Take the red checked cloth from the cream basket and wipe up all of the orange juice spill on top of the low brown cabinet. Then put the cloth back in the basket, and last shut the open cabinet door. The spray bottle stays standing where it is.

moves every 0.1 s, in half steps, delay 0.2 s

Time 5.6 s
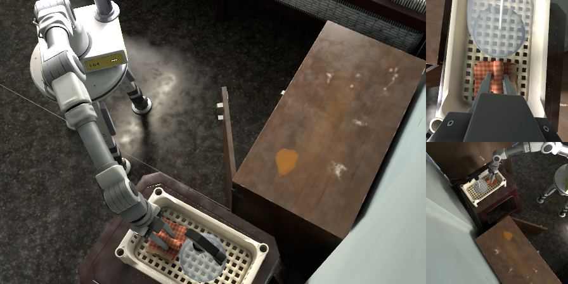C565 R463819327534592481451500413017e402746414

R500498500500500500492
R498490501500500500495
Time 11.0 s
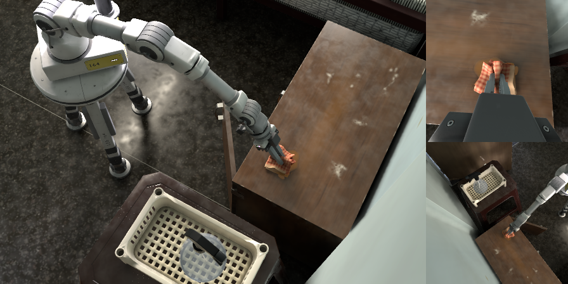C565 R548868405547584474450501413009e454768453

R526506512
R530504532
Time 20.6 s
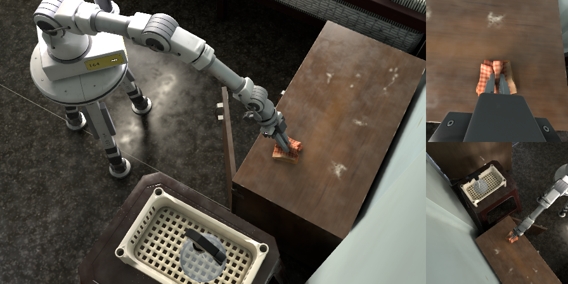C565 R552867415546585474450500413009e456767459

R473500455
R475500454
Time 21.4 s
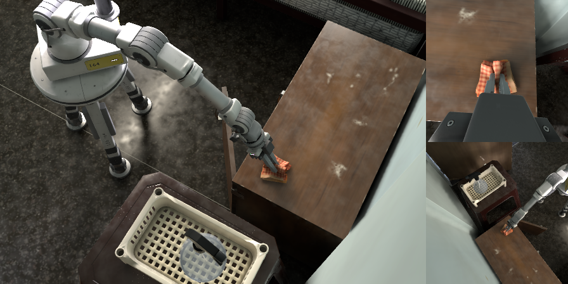C565 R543867398546585474450500413009e450765447

hold
hold
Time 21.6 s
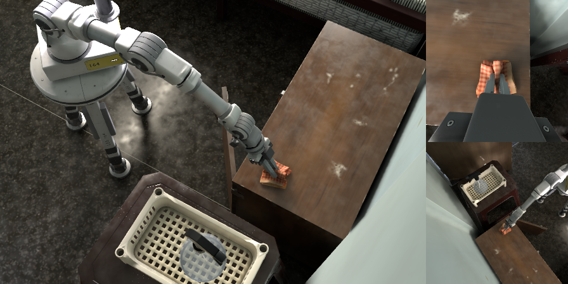C565 R543867393546585474450500413009e449769444

hold
R494478496
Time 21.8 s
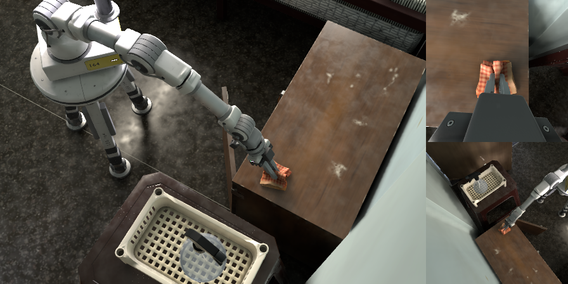C565 R543867393546585474450500413009e449769444

R486452494
R478428491
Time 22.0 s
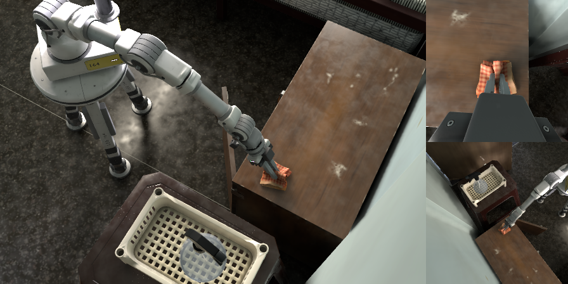C565 R543867393546585474450500413009e449769444

R473418491
R465412489501500502500
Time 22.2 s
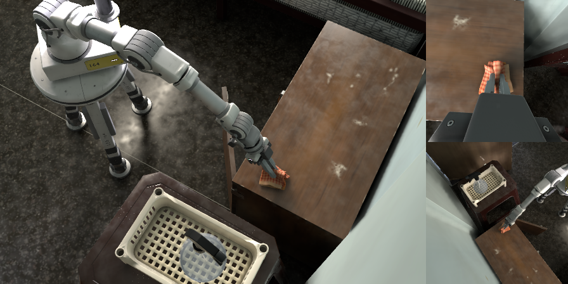C565 R541861392546585473450500413009e448764444

R456410484
R450408481502500504500
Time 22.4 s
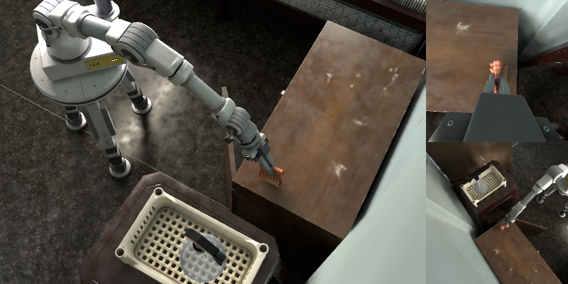C565 R537849391546585473450500413009e443751443

R444406479
R443408480504500503500
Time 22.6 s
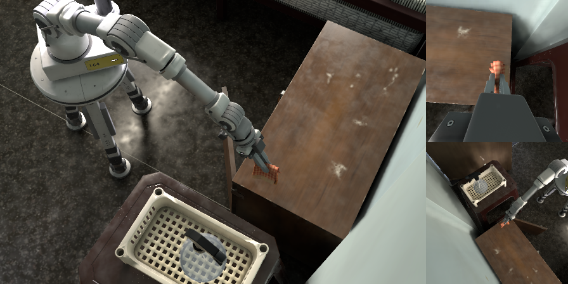C565 R531839389545585474450500413009e438743442

R440406479504500504500
R440406479
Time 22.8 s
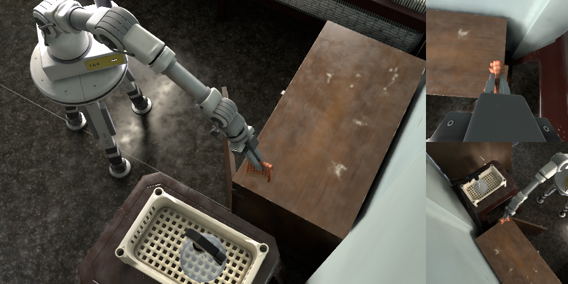C565 R525830387545586474450500413009e432735442

R439406477502498504500
R436412472502498504500
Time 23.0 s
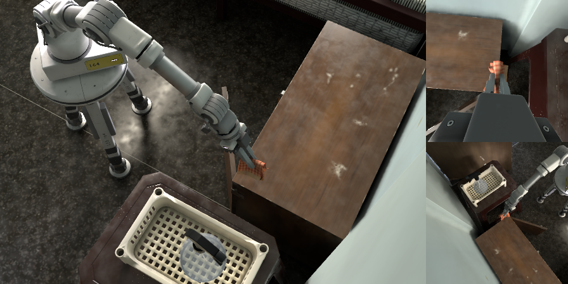C565 R519819384543587475450500413009e425729442

R434416466503500505500
R428424460
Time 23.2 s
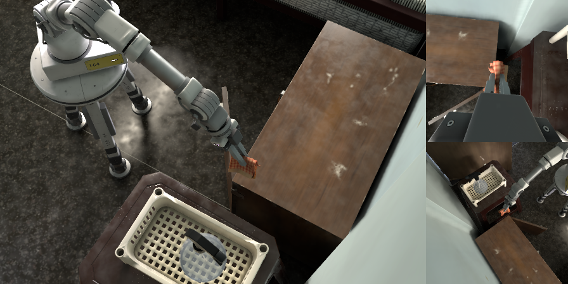C565 R514812382543587476451500413009e422726442

R424432451502500504500
R422446443502500504500
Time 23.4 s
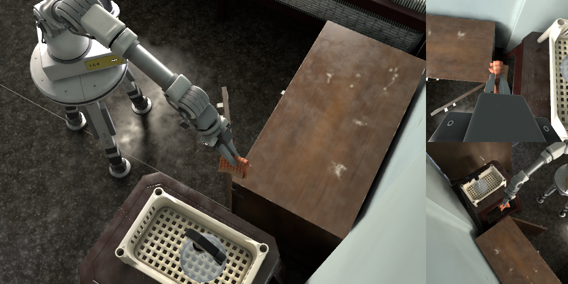C565 R504801377541588476450500413009e413719441

R419456438503500505500
R417468432
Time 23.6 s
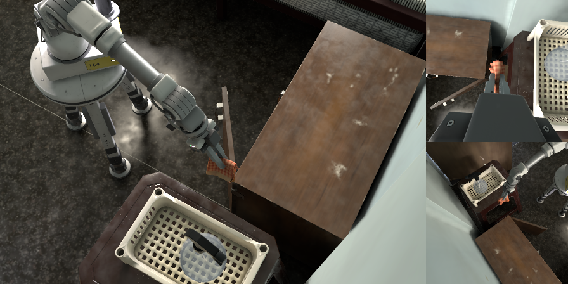C565 R498797373540588477451500413009e410718441

R417478428502500504500
R419490424502500504500
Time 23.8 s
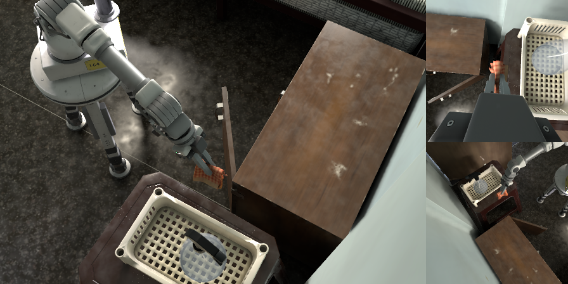C565 R489792366539589478451500413009e406717439

R419498420503500505500
R419502420
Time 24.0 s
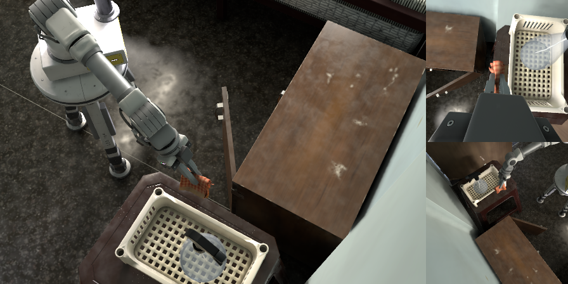C565 R479790356538590479451500413009e400719434

R420504422502500504500
R424512420502500504500
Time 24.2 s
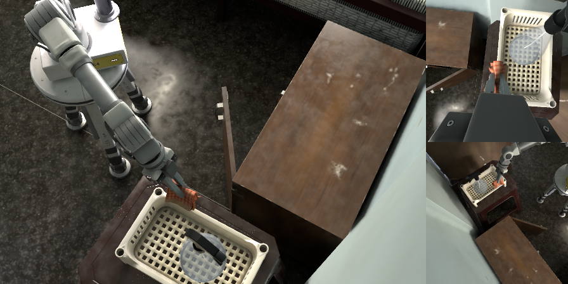C565 R470791348536591480451500413009e398722430

R436530422502500504500
R468556438
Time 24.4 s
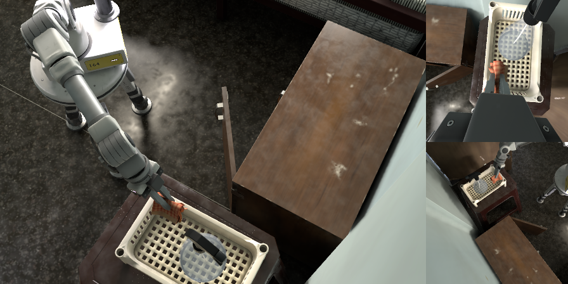C565 R464791341535591480451500413009e396724427

R501576457
R522582473
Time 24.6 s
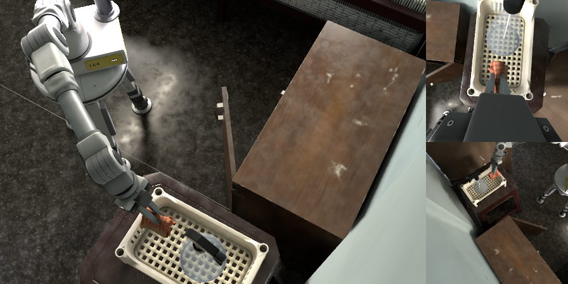C565 R457797332534592481451500413009e395733419

R522576482
R517564489
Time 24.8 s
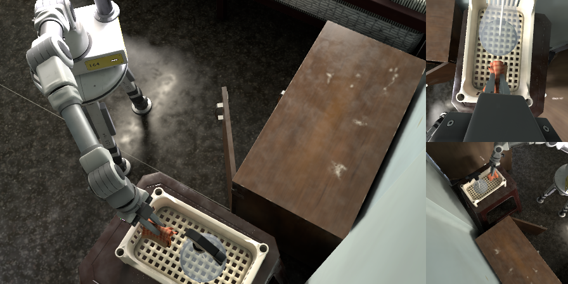C565 R459803330534592481451500413009e396737418

R510548493
R509542495
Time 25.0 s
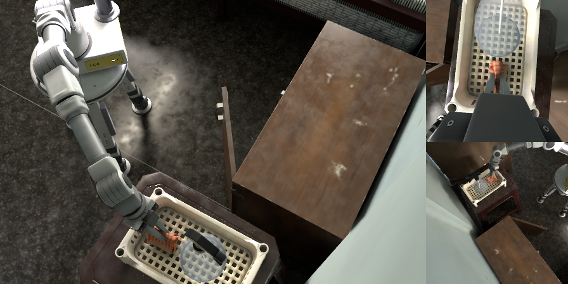C565 R461813328534592481451500413009e399743414

R507540496500500500515
R505526497
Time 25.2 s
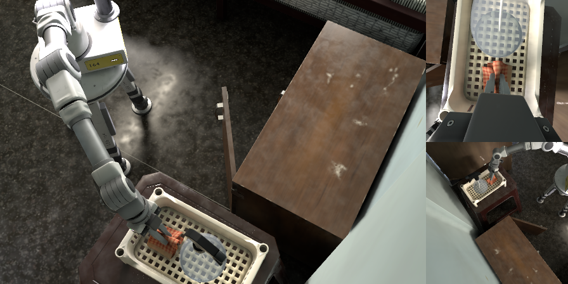C565 R462817327534592481451500413009e400745414

R502514499501500502528
R501514497
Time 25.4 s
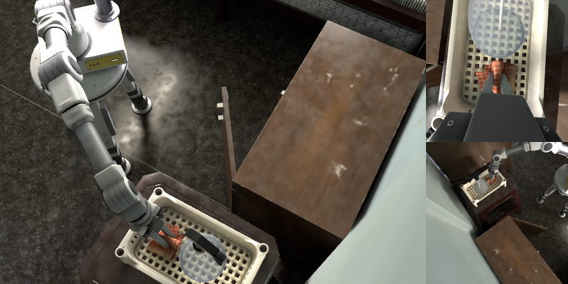C565 R463819327535592480451500413022e400746413

R501512497503500501527
hold
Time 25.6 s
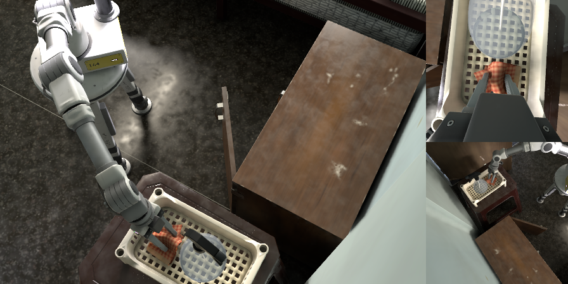C565 R463819327534592480451499413044e401747413

R503506501500500500522
hold
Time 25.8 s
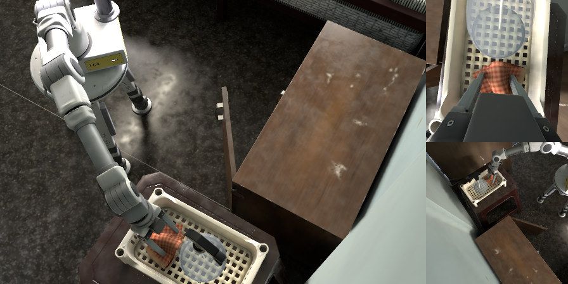C565 R463820327534592481451500413063e401748413

R502502499
hold
